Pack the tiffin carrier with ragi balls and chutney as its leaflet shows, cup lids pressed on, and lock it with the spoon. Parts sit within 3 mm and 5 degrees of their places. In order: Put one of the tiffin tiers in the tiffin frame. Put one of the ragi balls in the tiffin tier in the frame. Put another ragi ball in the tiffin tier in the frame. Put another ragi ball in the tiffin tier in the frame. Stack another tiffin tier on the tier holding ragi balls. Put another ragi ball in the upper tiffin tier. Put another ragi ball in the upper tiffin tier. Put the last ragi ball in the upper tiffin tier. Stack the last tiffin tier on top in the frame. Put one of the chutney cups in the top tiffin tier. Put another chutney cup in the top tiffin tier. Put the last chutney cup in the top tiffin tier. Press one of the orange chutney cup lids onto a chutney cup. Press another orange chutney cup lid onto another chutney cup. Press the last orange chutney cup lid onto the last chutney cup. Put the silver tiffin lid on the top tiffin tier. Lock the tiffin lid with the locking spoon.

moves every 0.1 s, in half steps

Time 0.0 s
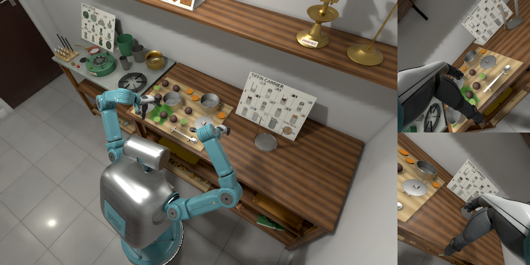C556 R514752404500600500567500574096t515488623i521606624m504606625e521747331 L424747451500600500433500426096t515512623i521394624m504394625e360743466

hold
R500496500 L498496499
R498486499e502498508 L499488497e498488496
R498474496e504492514 L498476496e495478493
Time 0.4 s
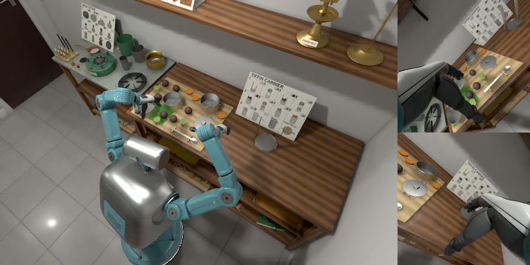C556 R514750404500600500567500574096t515488623i521606624m504606625e521746332 L424745451500600500433500426096t515512623i521394624m504394625e360742466

R496464495501500498500e500482512 L496464495501500498500e495468493
R498456496e496474511 L497456498e496462491
R498448499e490466513 L498448499e500456488
R498448499e489464512 L498446499e503456488
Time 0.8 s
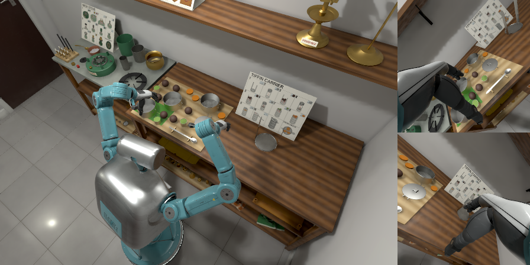C556 R513740403500600501567499574096t515488623i521606624m504606625e520741335 L423735450501600500433500426096t515512623i521394624m504394625e359734463

R498452499e488464505 L500452500e502458489
R500458500e490464501 L500458500e498462492
R500458500e490464501 L500458500e498460492
R500452500e487462502 L500454500e499458490
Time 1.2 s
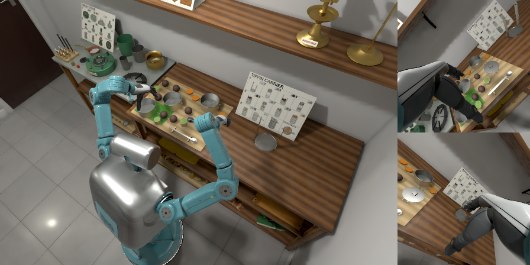C556 R513730403500600500567499574096t515488623i521606624m504606625e518733336 L423726450501600500433500426096t515512623i521394624m504394625e359725461

R500456500e488462500 L500456500e499460490
R500458500e489464503 L500458500e499462490
R502460501e490466501 L500460500e500464493
R502458501e490464501 L500458500e500462493
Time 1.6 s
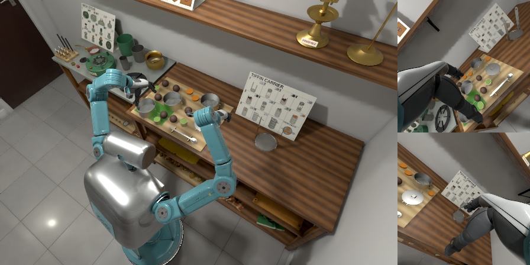C556 R513723403500600500567500574096t515488623i521606624m504606625e515725336 L423718450501600500433500426096t515512623i521394624m504394625e359717460

R499458502e488462500 L500458500e498460492
R499458502e488464500 L502458501e498460492
R502460501e490464501 L502460501e498462492
R502460501e489464503 L502458501e500460493
